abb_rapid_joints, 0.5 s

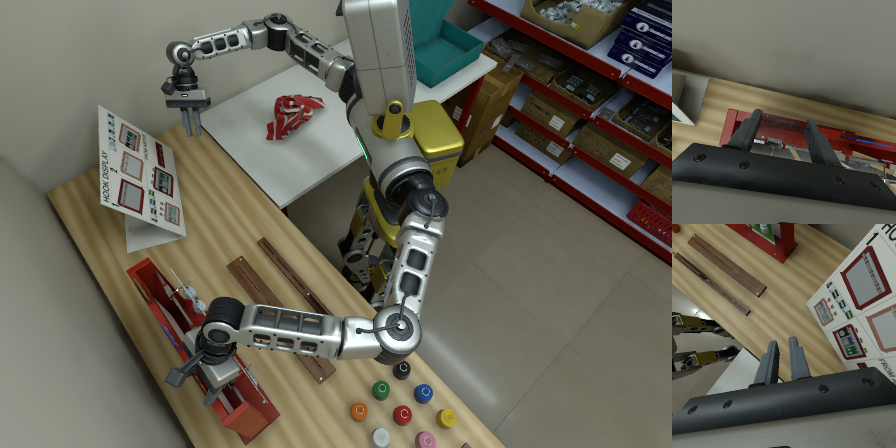R joints 107 58 -100 78 -58 78 -56, 523 -291 325, 14 48 -87, 96 -28 0, 15. L joints 100 58 -89 81 -108 79 47, 585 414 330, 45 20 -87, 41 -91 0, 59. Torso joints 475. Base. Camera 381 631 1147, -16 -51 -84, -96 29 1
T_ROB_R: MoveAbsJ [106.5,58.3,-100.3,77.6,-57.6,78.4,-56.3], vmax, fine, tool0;
T_ROB_R: g_MoveTo 15.1;
T_ROB_L: MoveAbsJ [100.2,58.0,-89.5,80.7,-107.8,79.4,47.1], vmax, fine, tool0;
T_ROB_L: g_MoveTo 59.3;
Set_torso [475.4];
Set_base [0.0,0.0,0.0];

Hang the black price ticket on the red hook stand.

T_ROB_L: MoveAbsJ [99.6,58.2,-89.7,81.0,-108.1,78.7,47.4], vmax, fine, tool0;
T_ROB_L: g_MoveTo 54.4;
